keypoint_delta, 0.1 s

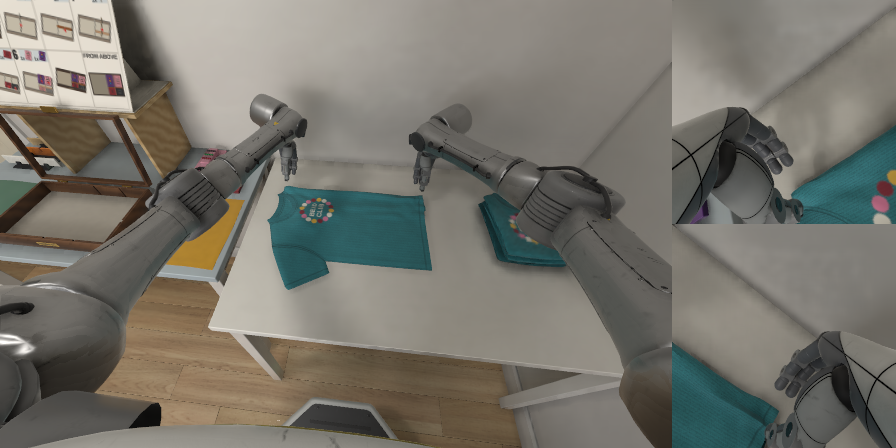R 269 591 650, -3 94 -33, 9 33 94, 38, tips 14 24 134, 25 78 135, 7 78 135, -11 79 131. L -155 590 697, -3 94 -33, -9 -33 -94, 37, tips 14 -24 134, 25 -78 135, 7 -78 135, -11 -78 131. Base. Head 6 50. Camera 660, 0 78 63, 100 0 0

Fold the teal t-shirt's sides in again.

R497487479502504504503502514t500498500i500501500m500500500r500501500 L498487479500504504500502514t500502500i500500500m500499500r500500500
